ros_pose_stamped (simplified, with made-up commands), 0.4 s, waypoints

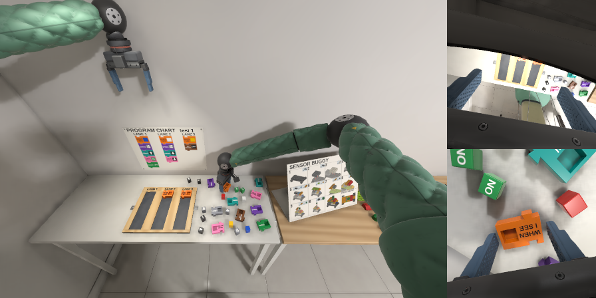R 707 -7 20, 0 0 -100, -83 55 0, 70. L 756 352 575, 0 0 -100, 0 -100 0, 110. Camera 151 4 760, 77 0 -63, 0 -100 0
right_pose: {position: {x: 0.7072, y: -0.0070, z: 0.0196}, orientation: {x: -0.473, y: 0.881, z: -0.001, w: 0.002}}
right_gripper: {position: 0.0702}
left_pose: {position: {x: 0.7556, y: 0.3515, z: 0.5752}, orientation: {x: 1.000, y: 0.000, z: -0.001, w: 0.000}}
left_gripper: {position: 0.1100}

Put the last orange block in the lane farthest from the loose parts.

right_pose: {position: {x: 0.7079, y: -0.0064, z: 0.0197}, orientation: {x: -0.473, y: 0.881, z: -0.001, w: 0.001}}
right_gripper: {position: 0.0319}
left_pose: {position: {x: 0.7558, y: 0.3514, z: 0.5750}, orientation: {x: 1.000, y: 0.000, z: -0.001, w: 0.000}}
